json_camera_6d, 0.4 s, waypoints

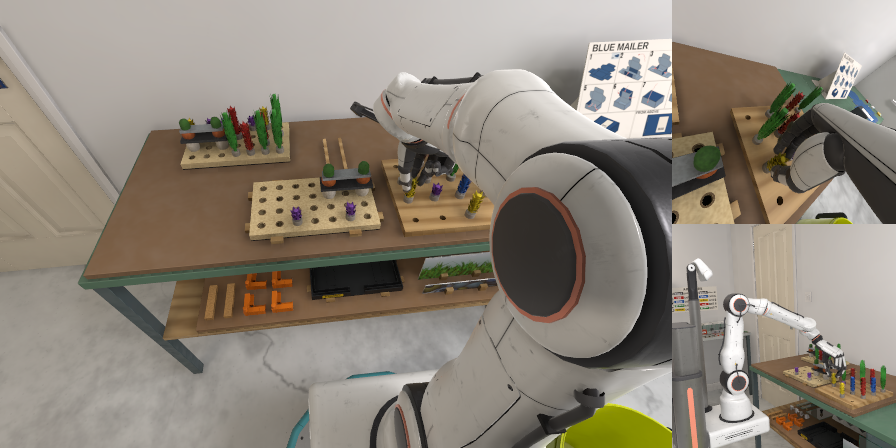R 190 -108 777, 0 65 76, 70 -55 46, 19, tips 21 45 177, 34 85 178, 9 86 178, -14 57 94, -30 56 84. Base. Camera 629, 0 -65 -76
{"arm": {"position": [0.190, -0.108, 0.777], "rotation": [-0.718, -0.531, 0.451, 0.696, -0.547, 0.465], "gripper": 0.019, "thumb": [0.021, 0.045, 0.177], "index": [0.034, 0.085, 0.178], "middle": [0.009, 0.086, 0.178], "ring": [-0.014, 0.057, 0.094], "little": [-0.030, 0.056, 0.084]}, "base": [0.000, 0.000, 0.000]}

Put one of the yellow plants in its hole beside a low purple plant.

{"arm": {"position": [0.190, -0.114, 0.770], "rotation": [-0.718, -0.531, 0.451, 0.696, -0.547, 0.465], "gripper": 0.002, "thumb": [0.022, 0.057, 0.174], "index": [0.033, 0.082, 0.176], "middle": [0.008, 0.082, 0.176], "ring": [-0.014, 0.057, 0.087], "little": [-0.029, 0.057, 0.078]}, "base": [0.000, 0.000, 0.000]}
